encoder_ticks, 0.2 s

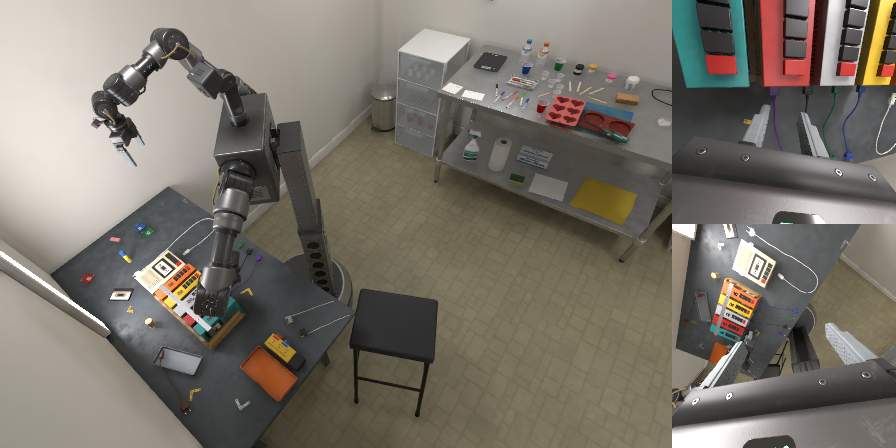R joints 156 -12 -133 85 -26 68 -157, 454 42 657, 0 0 -100, 0 -100 0, 110. L joints 36 69 -109 135 3 -61 131, 250 325 122, 33 -6 -94, 55 -80 24, 39. Torso joints 913. Base. Camera -288 1184 1511, 2 -62 -78, -99 8 -10
3823,1911,531,3014,1750,2821,257,110,2461,2830,803,3579,2082,1350,3537,39,913,0,0,2048

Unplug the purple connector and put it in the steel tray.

3823,1911,531,3014,1750,2821,257,110,2432,2750,812,3550,2104,1190,3582,39,913,0,0,2048
